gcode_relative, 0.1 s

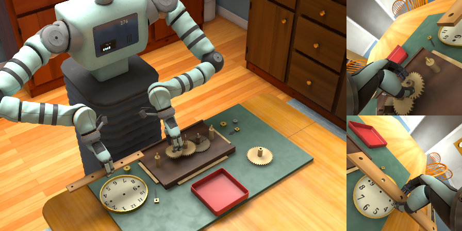R 412 -264 137, 0 0 -100, 100 0 0, 27, tips 12 20 104, 17 59 105, 3 59 105. L 413 13 90, 0 0 -100, -100 1 0, 29, tips 13 -19 104, 20 -60 105, 5 -60 105. Base. Camera 1453 -682 1264, -64 43 -63, 58 81 -3

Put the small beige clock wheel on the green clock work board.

T1 G91 G1 X0.0 Y-0.3 Z0.0 A0.0 B0.0 C0.0 S12.1
T2 G91 G1 X0.0 Y0.4 Z-3.3 A0.0 B0.0 C0.0 S29.4
